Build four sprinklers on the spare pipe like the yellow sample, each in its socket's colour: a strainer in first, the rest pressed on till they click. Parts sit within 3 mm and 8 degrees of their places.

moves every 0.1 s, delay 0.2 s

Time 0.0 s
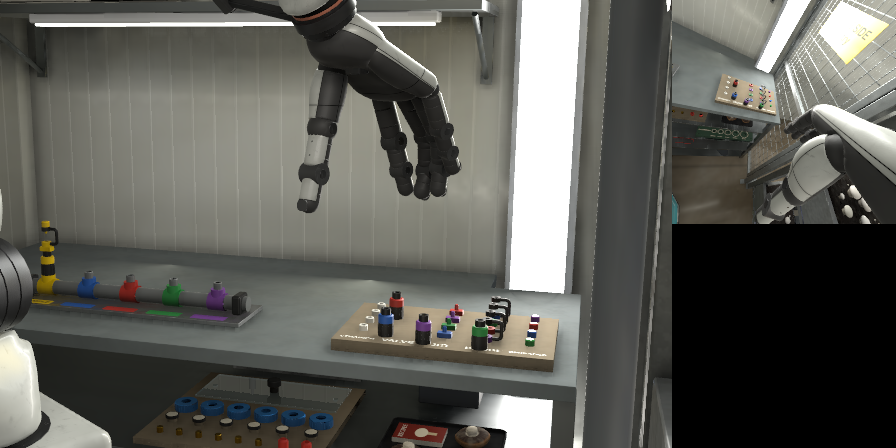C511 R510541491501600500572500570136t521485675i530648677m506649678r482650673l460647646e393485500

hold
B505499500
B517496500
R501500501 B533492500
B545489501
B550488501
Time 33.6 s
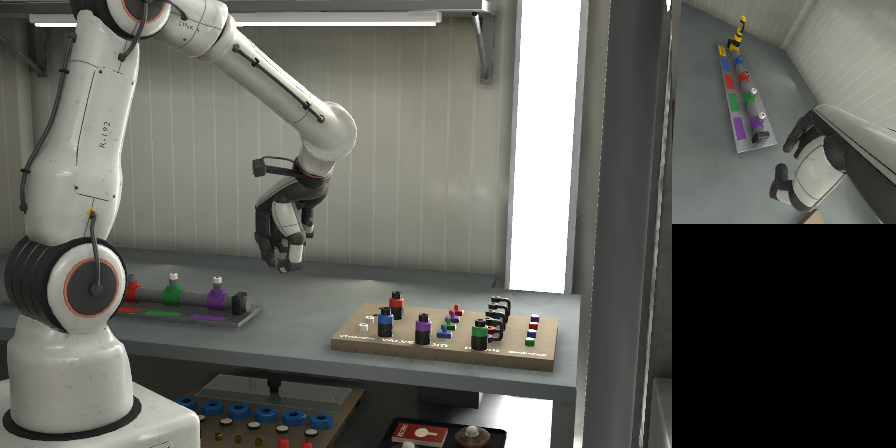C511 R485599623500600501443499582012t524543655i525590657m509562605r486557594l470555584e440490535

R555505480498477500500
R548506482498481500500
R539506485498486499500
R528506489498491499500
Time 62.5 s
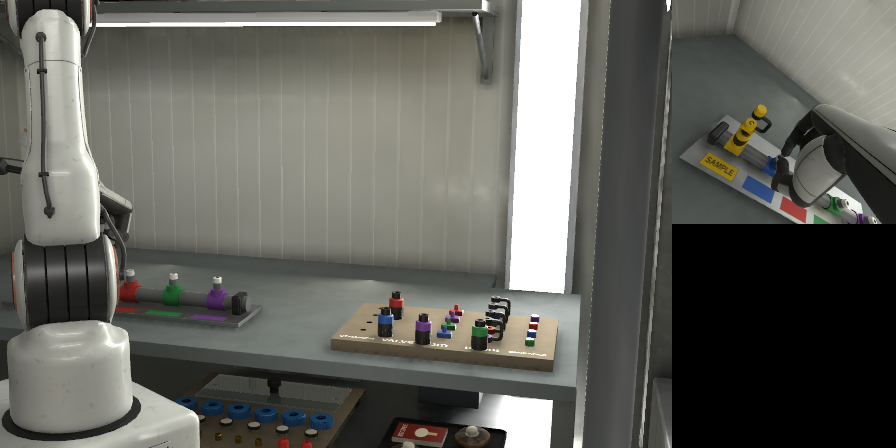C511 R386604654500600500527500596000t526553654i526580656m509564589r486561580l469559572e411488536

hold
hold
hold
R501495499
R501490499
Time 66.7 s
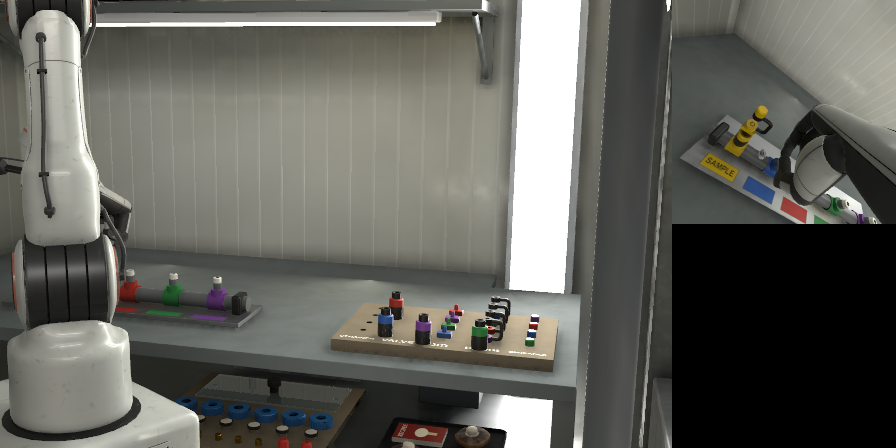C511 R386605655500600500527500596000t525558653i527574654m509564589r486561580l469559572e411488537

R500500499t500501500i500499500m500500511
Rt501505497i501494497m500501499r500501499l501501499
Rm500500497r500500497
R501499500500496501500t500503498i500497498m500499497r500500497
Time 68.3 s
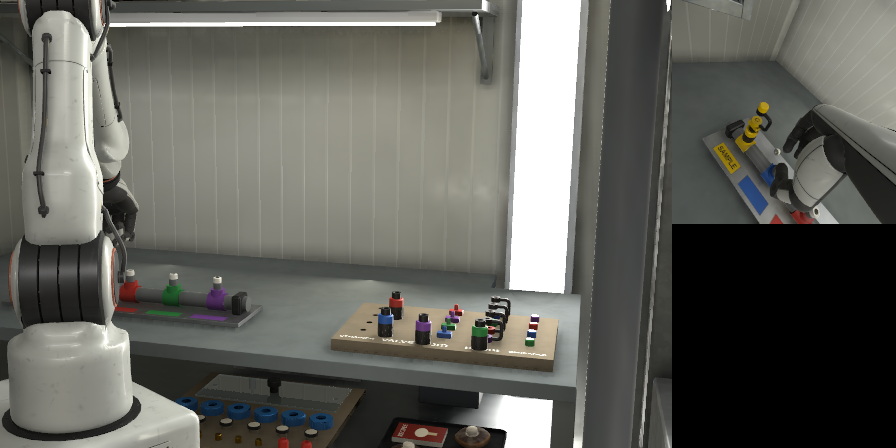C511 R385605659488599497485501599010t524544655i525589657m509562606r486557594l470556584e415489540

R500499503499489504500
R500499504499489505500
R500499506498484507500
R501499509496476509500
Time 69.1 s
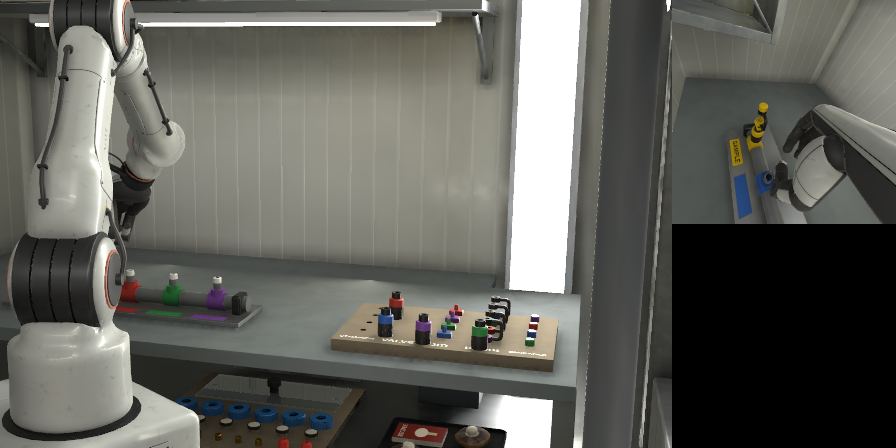C511 R384604664476595480437501577010t524544655i525589657m509562606r486557594l470556584e421500565

R498504511496474503500
R497505509497480502500
R498505506498487501500
R499503502499493500500
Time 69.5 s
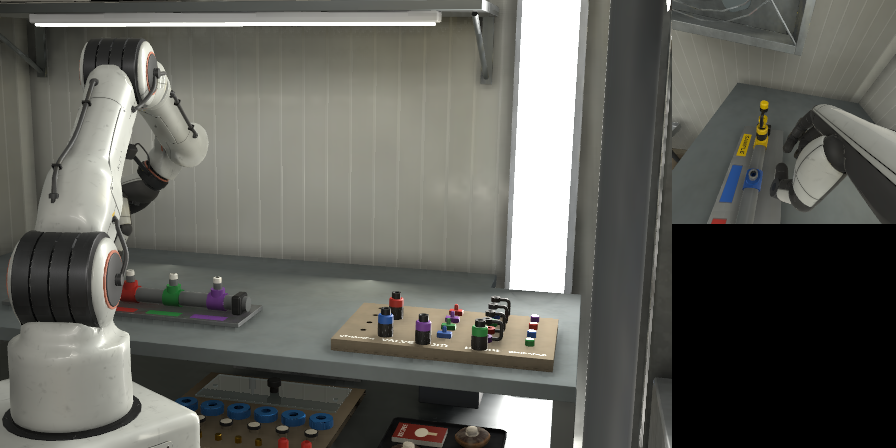C511 R383605669482592465411500545010t524544655i525589657m509562606r486557594l470556584e422518584

hold
hold
hold
hold
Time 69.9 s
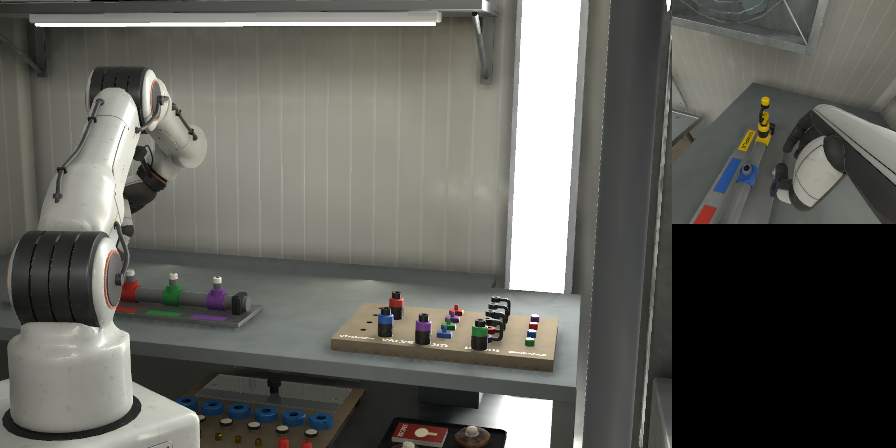C511 R383606670485591462407500537010t524544655i525589657m509562606r486557594l470556584e421522587

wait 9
R500501499
R500503499500501500500
R500504499
R501504499
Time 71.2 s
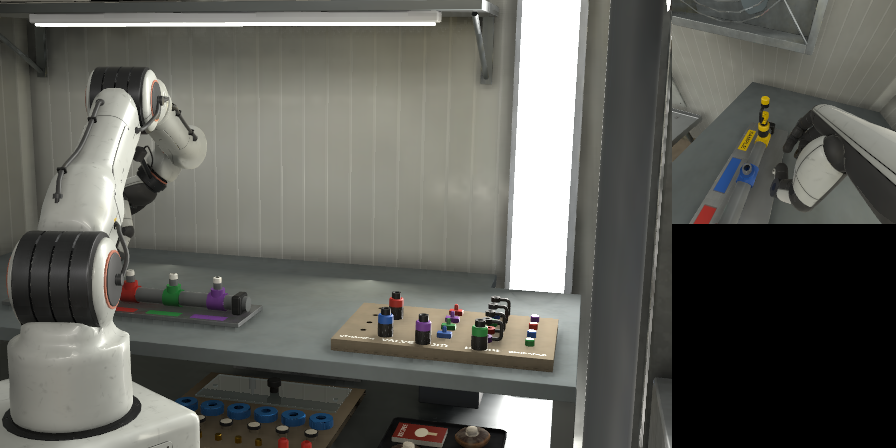C511 R383607671485591462407500537010t524544655i525589657m509562606r486557594l470556584e421523587

R501504500500501500500
R500504500
R500504499501501500500
R500504499
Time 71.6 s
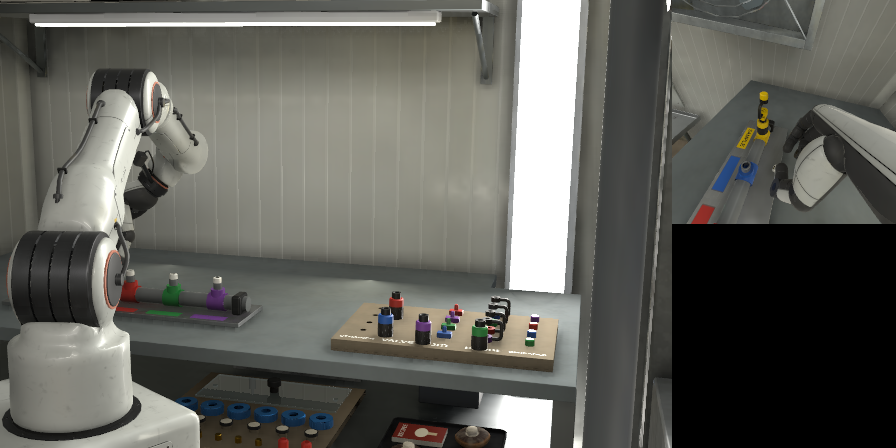C511 R383610671484591462408500538010t524544655i525589657m509562606r486557594l470556584e421523588

R501504499500501500500
R501504500
R500504499
R499504497
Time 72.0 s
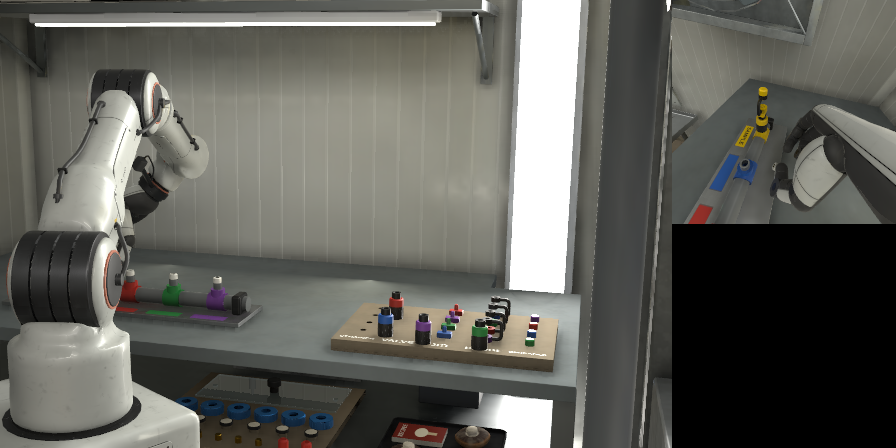C511 R383612671484591462408500540010t524544655i525589657m509562606r486557594l470556584e422524588

R499504496
R499504496
R499504496
R499504497
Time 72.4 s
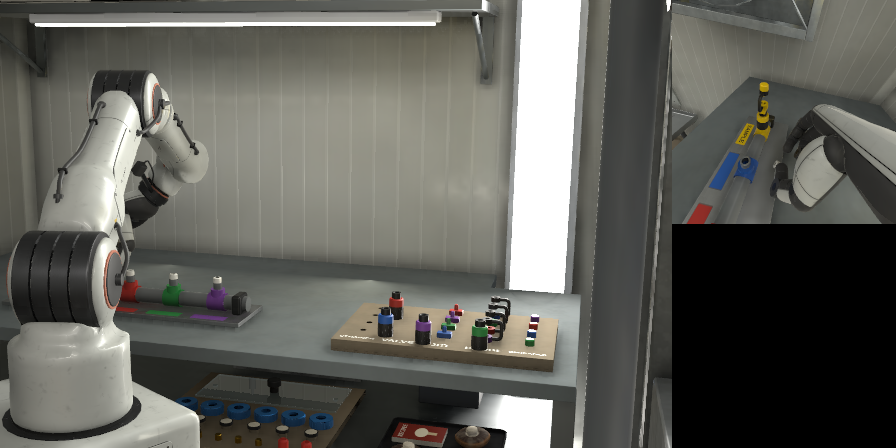C511 R383614671484591462408500540010t524544655i525589657m509562606r486557594l470556584e421524588

R499504497
R499504497
R499503497
R499503497
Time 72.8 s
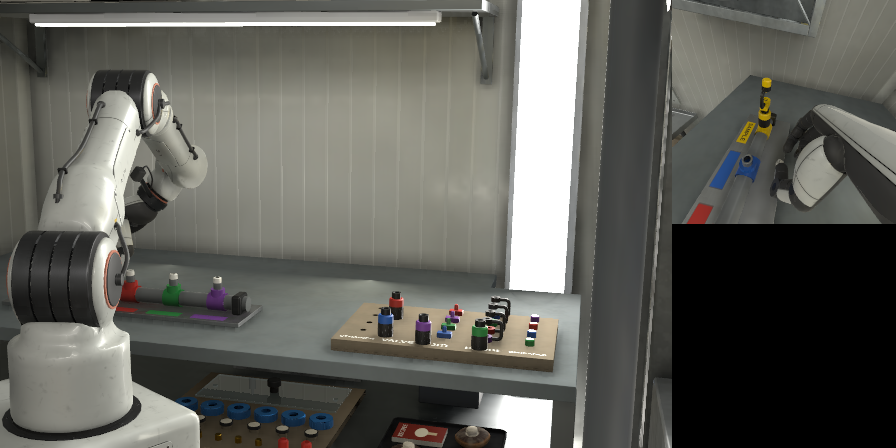C511 R383617670484591462408500540010t524544655i525589657m509562606r486557594l470556584e421524588

R499503497
R500502497
R500501497
R500501498
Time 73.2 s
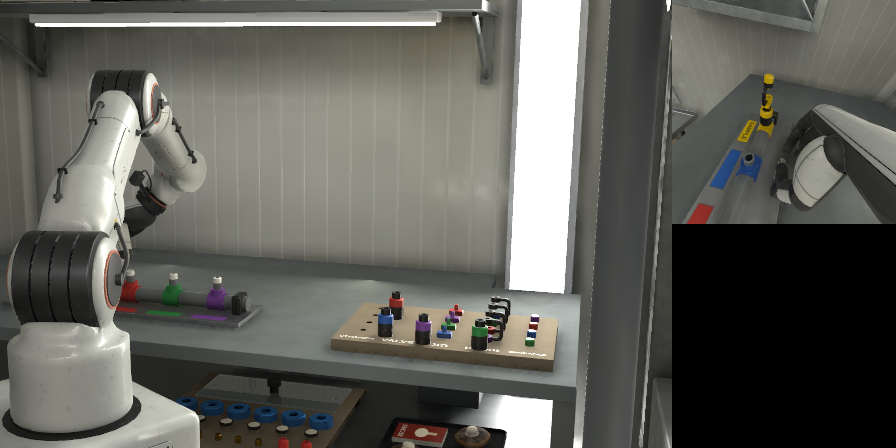C511 R382618669484591462408500540010t524544655i525589657m509562606r486557594l470556584e421524588

hold
R500500498
hold
hold
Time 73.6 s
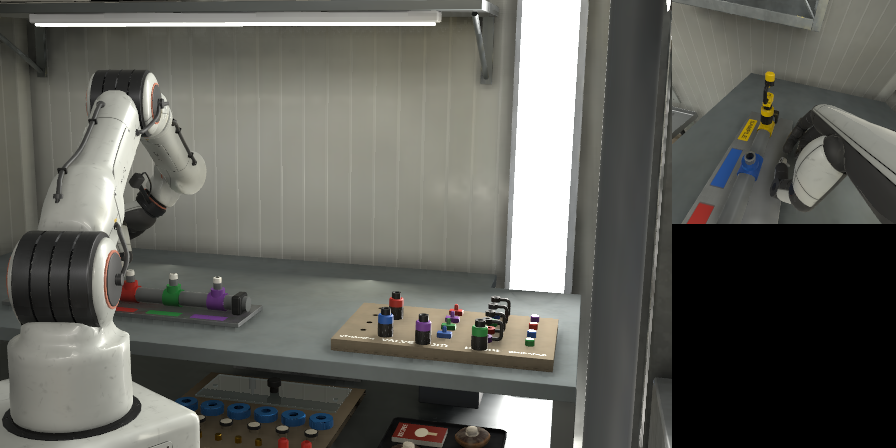C511 R382619669484591462408500540010t524544655i525589657m509562606r486557594l470556584e421524588

Rt500505500i500498500
Rt500507500i500495500
hold
Ri501495500
Rt500502500i501495500
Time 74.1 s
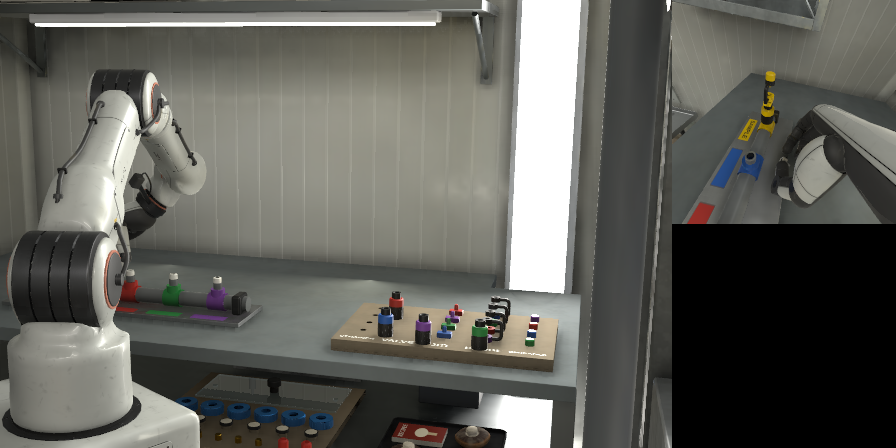C511 R382619669484591462408500540002t524550655i525586657m509562606r486557594l470556584e421524588

Rt500502500i501495500
Rt500503500i500495500
Rt500500499i500498499m500500499
Rt500503497i500497497m500500497r500500497l500500498
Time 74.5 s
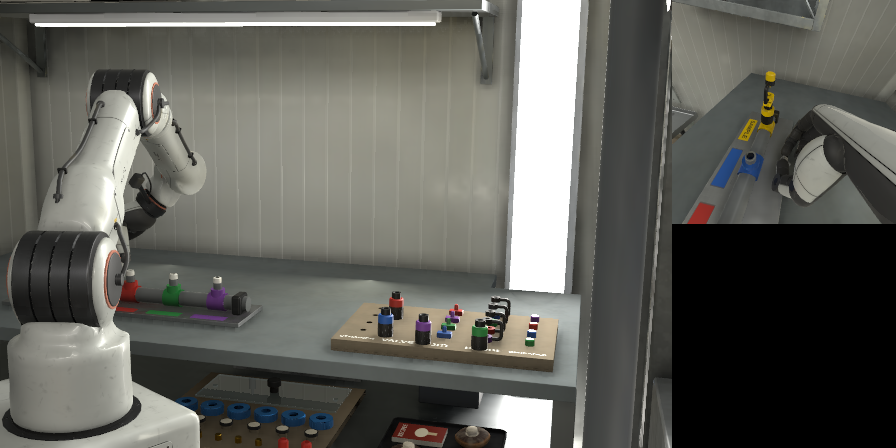C511 R382619669484591462408500540000t524552656i526581658m509562606r486557594l470556584e421524588

Rt501505496i501495496m500499495r500500496l501500496
Rm500500495r500500496
Rt501506498i501496499m500500495r500500496l501501496
Rt500504498i500498499m500500496r500500496l501501496
